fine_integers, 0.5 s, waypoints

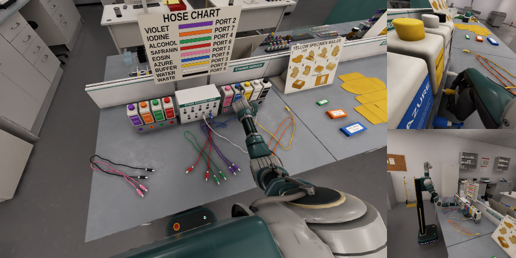R 606 -488 849, 47 -7 -88, -13 -99 1, 2, tips 15 34 106, 19 57 107, 7 45 62, -10 43 56, -22 41 51. Base. Head -15 56. Camera 121 -23 1512, 54 -14 -83, -26 -97 0
60556,-48844,84875,30011,-1892,7621,198,1489,3422,10610,1860,5719,10717,652,4519,6226,-990,4298,5584,-2165,4148,5092,0,0,0,-2618,9784

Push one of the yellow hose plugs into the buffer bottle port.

60731,-48751,84968,30012,-1868,7655,0,1763,4950,9788,2144,4213,9713,657,4442,6301,-1002,4325,5565,-2099,4064,5166,2,0,0,-2620,9784
